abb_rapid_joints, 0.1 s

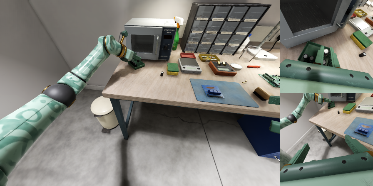R joints 14 59 51 143 -95 94 -27, 412 -270 165, 51 71 -48, 76 -64 -14, 110. L joints 88 19 -41 64 -134 67 -34, 820 108 63, 62 -56 -55, -66 -75 2, 15. Torso joints 113. Camera 260 12 340, 68 10 -73, 15 -99 0
T_ROB_R: MoveAbsJ [14.3,58.5,50.8,143.0,-94.6,94.5,-26.9], vmax, fine, tool0;
T_ROB_R: g_MoveTo 110.0;
T_ROB_L: MoveAbsJ [88.1,19.4,-41.4,64.2,-133.8,67.3,-33.6], vmax, fine, tool0;
T_ROB_L: g_MoveTo 14.9;
Set_torso [112.8];

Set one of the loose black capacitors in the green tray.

T_ROB_L: MoveAbsJ [88.6,16.3,-41.3,57.4,-132.4,64.2,-36.9], vmax, fine, tool0;
T_ROB_L: g_MoveTo 11.7;
